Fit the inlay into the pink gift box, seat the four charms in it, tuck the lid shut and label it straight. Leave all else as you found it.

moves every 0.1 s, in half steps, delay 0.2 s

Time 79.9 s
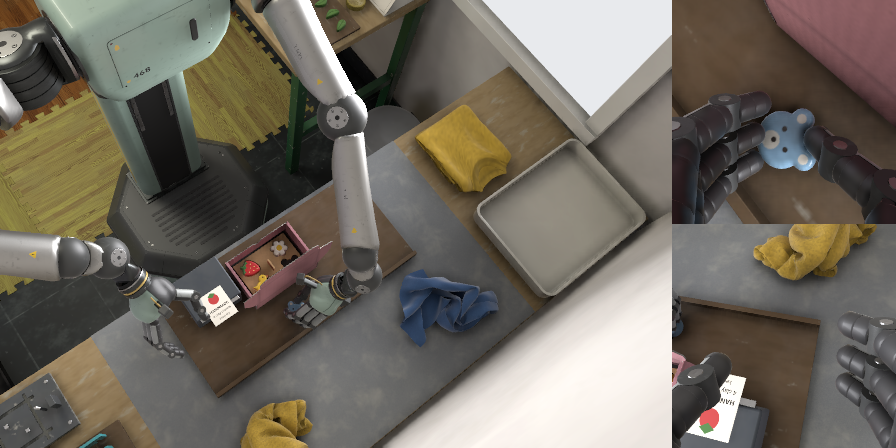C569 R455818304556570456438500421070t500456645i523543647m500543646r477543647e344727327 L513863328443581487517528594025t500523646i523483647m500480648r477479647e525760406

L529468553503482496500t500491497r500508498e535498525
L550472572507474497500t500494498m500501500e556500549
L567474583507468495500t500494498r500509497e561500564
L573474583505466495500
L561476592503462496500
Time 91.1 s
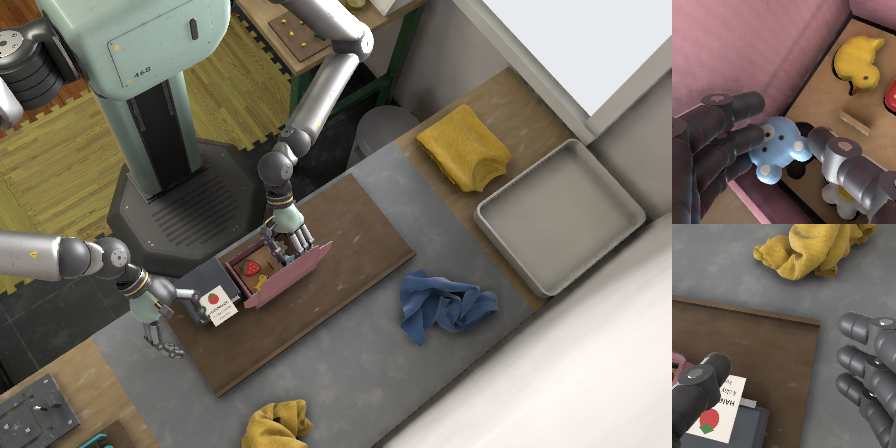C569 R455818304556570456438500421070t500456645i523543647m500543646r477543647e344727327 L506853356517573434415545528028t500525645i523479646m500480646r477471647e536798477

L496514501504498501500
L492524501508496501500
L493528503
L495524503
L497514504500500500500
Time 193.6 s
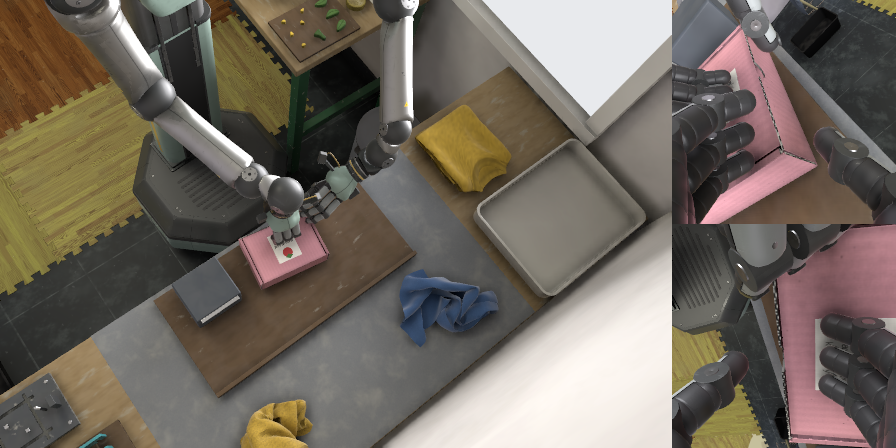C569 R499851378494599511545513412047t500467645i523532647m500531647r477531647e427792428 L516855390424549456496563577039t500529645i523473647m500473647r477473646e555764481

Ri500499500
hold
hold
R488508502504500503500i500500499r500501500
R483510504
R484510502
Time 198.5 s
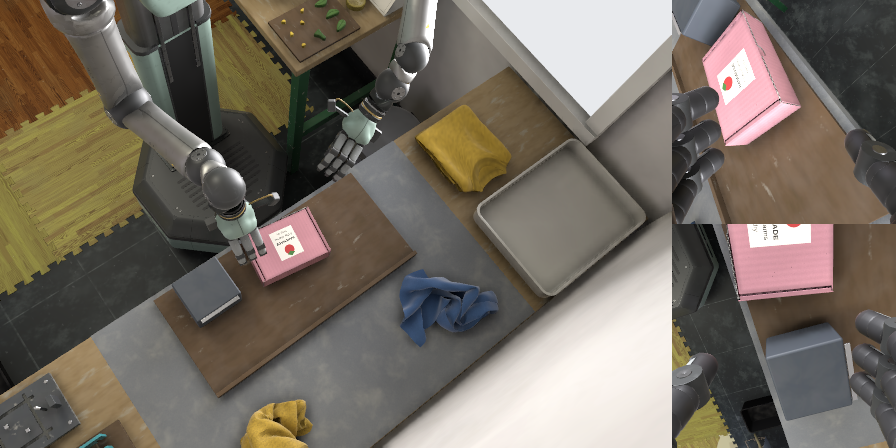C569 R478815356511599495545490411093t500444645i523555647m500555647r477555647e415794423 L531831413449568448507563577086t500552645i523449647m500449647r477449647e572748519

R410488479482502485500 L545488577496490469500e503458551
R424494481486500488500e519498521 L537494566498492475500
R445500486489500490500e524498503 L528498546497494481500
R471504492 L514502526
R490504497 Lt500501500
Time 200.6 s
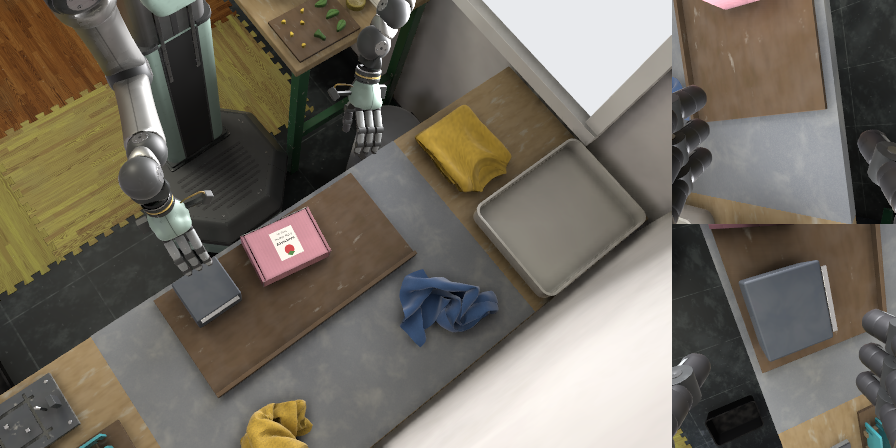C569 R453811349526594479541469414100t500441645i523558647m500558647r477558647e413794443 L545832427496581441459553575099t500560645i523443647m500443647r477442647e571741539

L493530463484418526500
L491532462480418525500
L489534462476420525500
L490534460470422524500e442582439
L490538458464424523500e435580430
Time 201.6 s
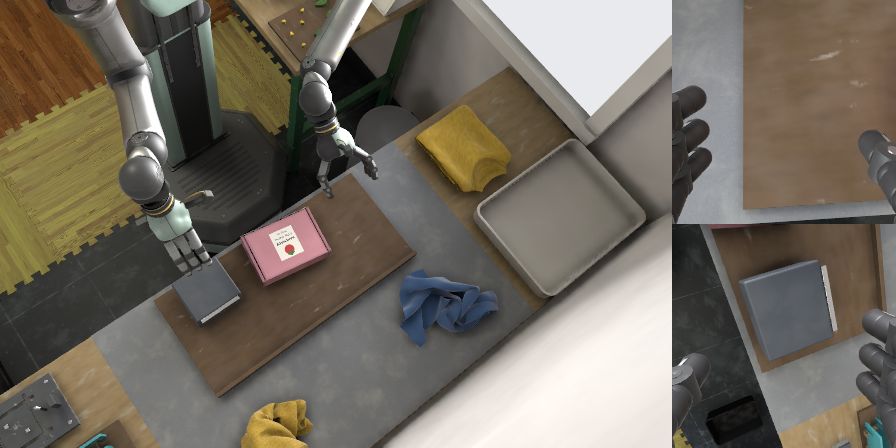C569 R453811349526594479541469414100t500441645i523558647m500558647r477558647e413794443 L543851404544569443415511448099t500560645i523443647m500443647r477442647e545779516

L474510472e472512454
L479502479e481508463
L482500483e484506469
L483498481e484506469
L485498482e484504469
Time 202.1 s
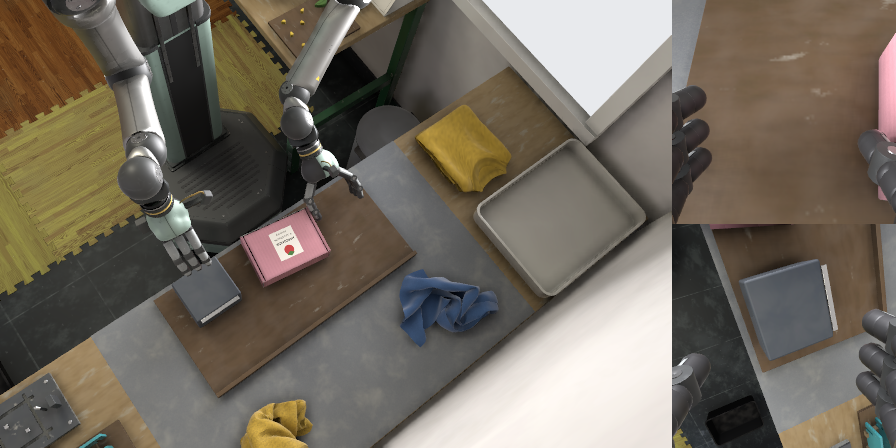C569 R453811349526594479541469414100t500441645i523558647m500558647r477558647e413794443 L536858395547567443419509443099t500560645i523443647m500443647r477442647e535785504

L483498481e483504467
L482498483e484502469
L484498486
L489500492
L494500499
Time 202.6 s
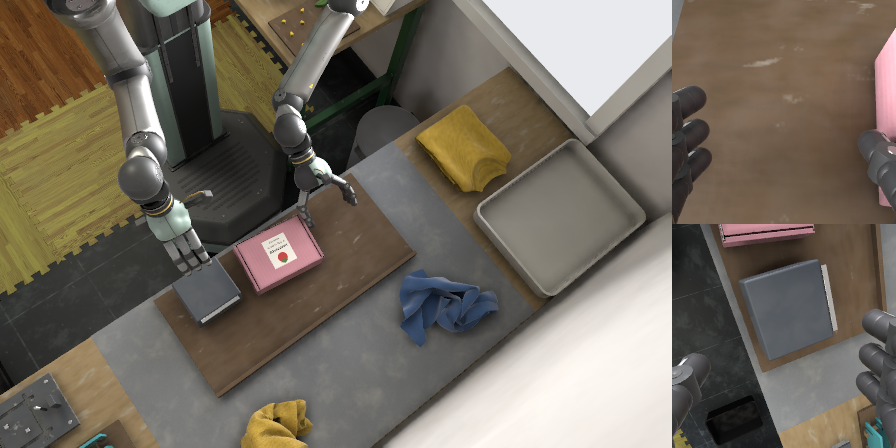C569 R453811349526594479541469414100t500441645i523558647m500558647r477558647e413794443 L531858389547567443418509443099t500560645i523443647m500443647r477442647e532786499

hold
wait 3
L498496502t500501499i500499499
hold
hold
hold
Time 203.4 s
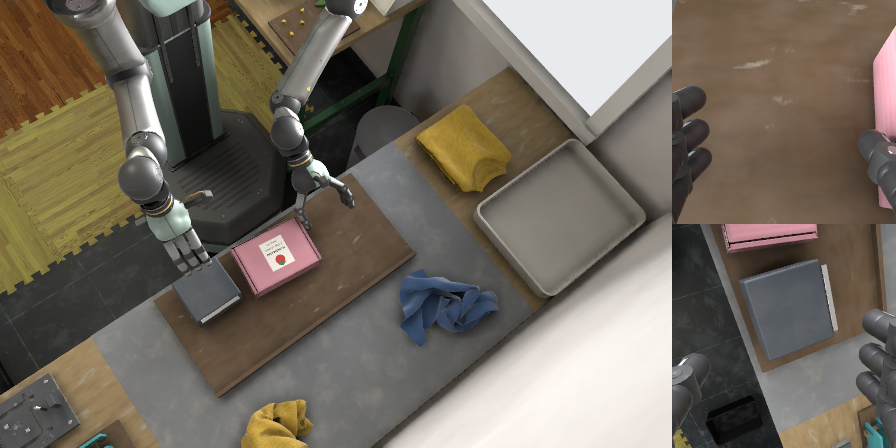C569 R453811349526594479541469414100t500441645i523558647m500558647r477558647e413794443 L530858388547567443418509443099t500559645i523443647m500443647r477442647e531786498

L508486513498500498500
L520470527
L525452536t500500501
L529434539e546478529
L529426539e548474529
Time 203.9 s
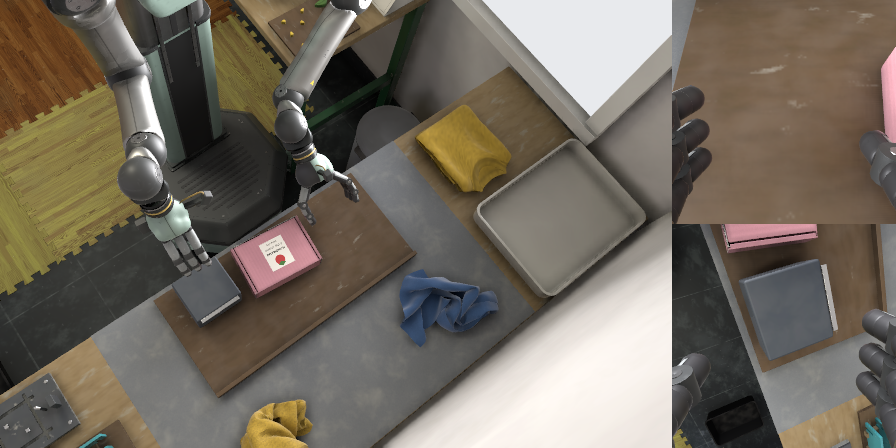C569 R453811348526594479541469414100t500441645i523558647m500558647r477558647e413794443 L533853392547567443418509443100t500560644i523442646m500443647r477442647e534785501

L528422541t500499500e545474535
L530428545e540474542
L533434549e537470550
L535442554e534468556
L532448555498500500500e530466559
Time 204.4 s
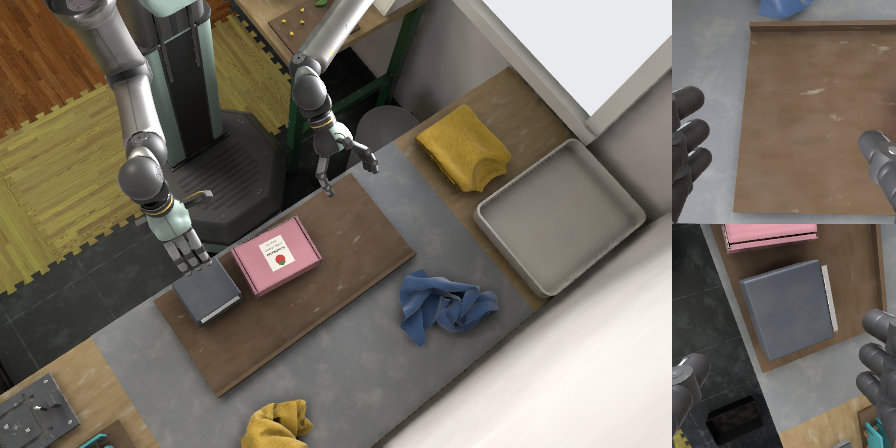C569 R453811349526594479541469414100t500441645i523558647m500558647r477558647e413794443 L543834403547567442418509443099t500560645i523442646m500443647r477442647e548778513

L525458548
L517470535
L503486519
L493496505
hold
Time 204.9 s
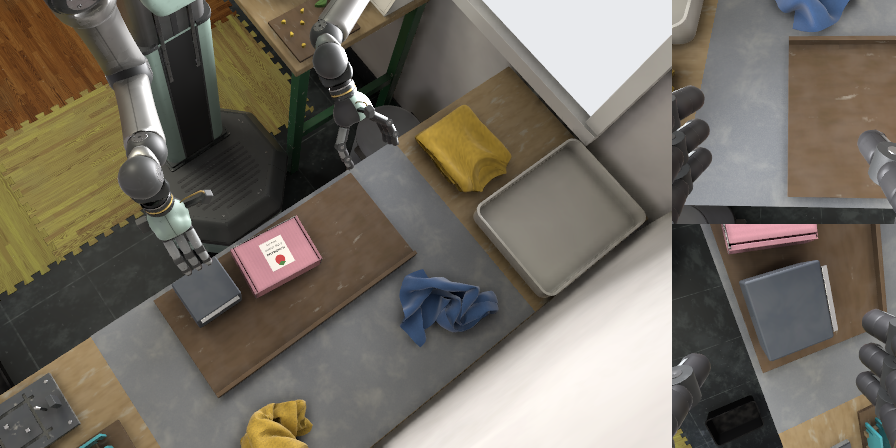C569 R453811349526594479541469414100t500441645i523558647m500558647r477558647e413794443 L552823415547567442418508443099t500559645i523442646m500443647r477442647e556768528

hold
hold
hold
hold
hold
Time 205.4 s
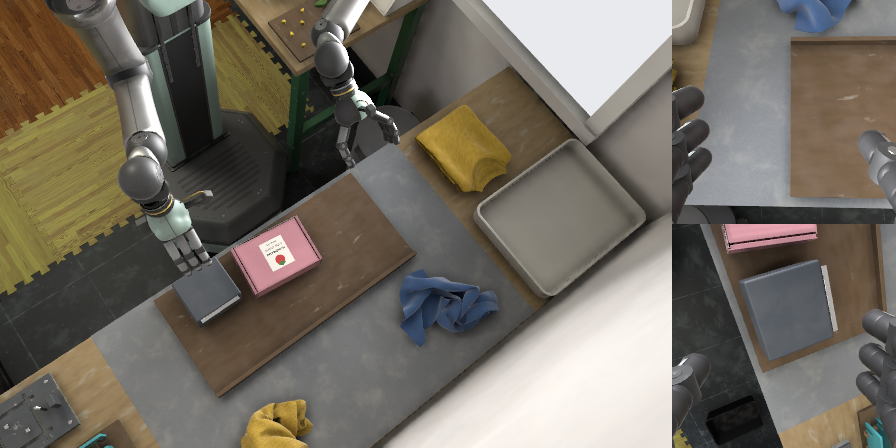C569 R453811349526594479541469414100t500441645i523558647m500558647r477558647e413794443 L552823415547567442418508443099t500559645i523442646m500443647r477442647e556767529

hold
hold
hold
hold
hold
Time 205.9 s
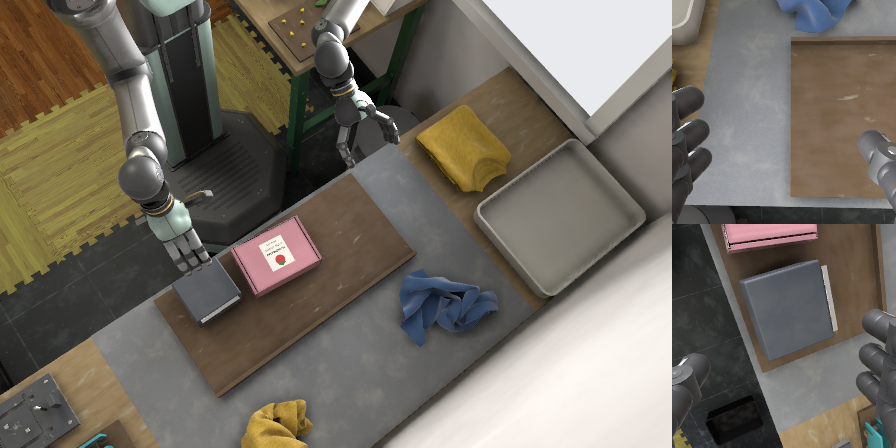C569 R453811349526594479541469414100t500441645i523558647m500558647r477558647e413794443 L552823415547567442418508443099t500559645i523442646m500443647r477442647e556767529

done
